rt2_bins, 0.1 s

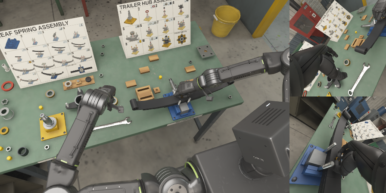R 458 -29 85, 8 3 -100, 31 95 5, 3, tips 14 27 91, 16 48 92, 5 37 60, -8 35 53, -18 34 48. L 453 309 233, 0 0 -100, -90 43 0, 38, tips 13 -5 104, 12 -74 105, 6 -37 62, -8 -34 55, -18 -33 50. Base. Camera 46 322 988, 45 -17 -88, -30 -95 3

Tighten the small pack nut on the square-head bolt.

0 128 128 128 128 128 128 252 128 122 130 127 134 130 128 128 128 128 128 128 128 128 128 128 128 128 128 128 128 136 128 128 128 128 128 128 128 128 128 128 128 128 128 128 128 128 128 128
